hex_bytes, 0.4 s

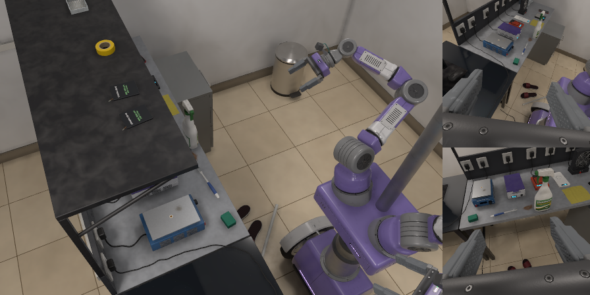R 314 1074 1164, -83 48 -28, -35 -6 94, 94. L 415 927 320, -62 49 61, 71 1 71, 94. Camera 1497, 0 80 61, 100 -1 0

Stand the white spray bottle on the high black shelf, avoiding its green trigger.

85B8F4C8352183494B000800800800800800800000
